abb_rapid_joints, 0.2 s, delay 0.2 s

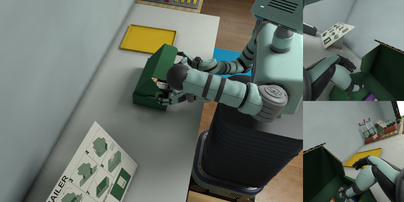R joints 12 12 -39 127 -28 -90 161, 475 -120 899, 90 35 -26, 36 -93 0, 72, tips 13 -3 104, 18 81 105, 3 82 105. L joints 108 22 -128 126 141 160 -8, 470 106 899, 92 -31 -26, -32 -95 0, 40, tips 13 -13 104, 17 -66 105, 4 -66 105. Torso joints 202. Base. Camera 326 817 1812, 16 -58 -80, -96 -27 1
T_ROB_R: MoveAbsJ [11.9,12.1,-38.6,127.3,-28.5,-90.2,161.5], vmax, fine, tool0;
T_ROB_R: g_MoveTo 72.5;
T_ROB_R: Set_thumb [12.8,-3.4,104.5];
T_ROB_R: Set_index [17.7,81.4,105.3];
T_ROB_R: Set_middle [2.9,82.0,105.1];
T_ROB_L: MoveAbsJ [107.9,22.3,-127.8,126.0,141.1,159.6,-7.7], vmax, fine, tool0;
T_ROB_L: g_MoveTo 40.1;
T_ROB_L: Set_thumb [12.5,-13.0,104.4];
T_ROB_L: Set_index [17.5,-65.9,104.9];
T_ROB_L: Set_middle [3.5,-65.6,105.1];
Set_torso [201.6];
Set_base [0.0,0.0,0.0];

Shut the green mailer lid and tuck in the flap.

T_ROB_R: MoveAbsJ [6.0,16.0,-32.0,135.5,-22.4,-83.3,152.0], vmax, fine, tool0;
T_ROB_R: g_MoveTo 72.8;
T_ROB_R: Set_thumb [12.9,-3.2,104.4];
T_ROB_R: Set_index [17.7,81.6,105.3];
T_ROB_R: Set_middle [3.0,82.2,105.1];
T_ROB_L: MoveAbsJ [110.0,29.8,-134.5,135.8,135.4,156.2,-5.1], vmax, fine, tool0;
T_ROB_L: g_MoveTo 40.4;
T_ROB_L: Set_thumb [12.7,-13.2,104.4];
T_ROB_L: Set_index [17.4,-65.8,104.9];
T_ROB_L: Set_middle [3.6,-65.6,105.1];
Set_base [0.2,0.0,0.0];
